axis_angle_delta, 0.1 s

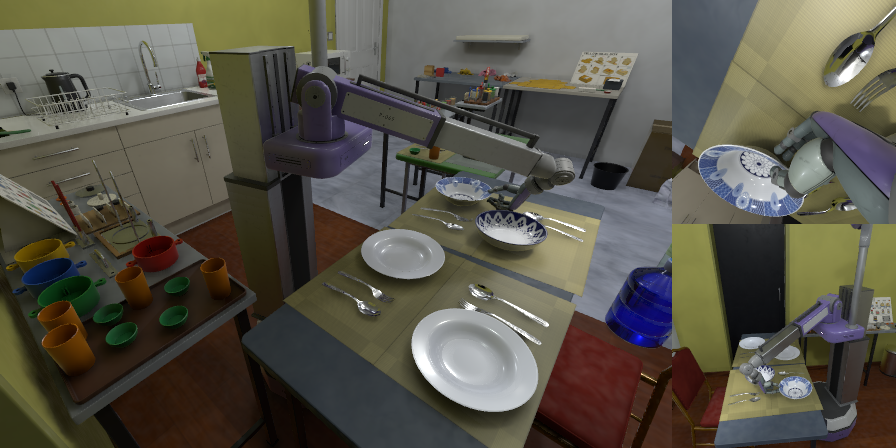R 554 333 46, -96 22 -17, 17 -4 -98, 16, tips 15 32 122, 24 63 123, 6 63 123, -9 32 78, -18 33 70. Base. Camera 564 -867 609, -41 74 -53, 89 46 -3

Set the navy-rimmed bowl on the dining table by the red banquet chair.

position: 2.0 -0.6 1.6; rotation: -0.12 -0.99 0.00 1.5; gripper: 1.6; thumb: 0.0 0.0 0.0; index: 0.0 0.0 0.0; middle: 0.0 0.0 0.0; ring: 0.0 0.0 0.0; little: 0.0 0.0 0.1
base: 0.0 0.0 0.0
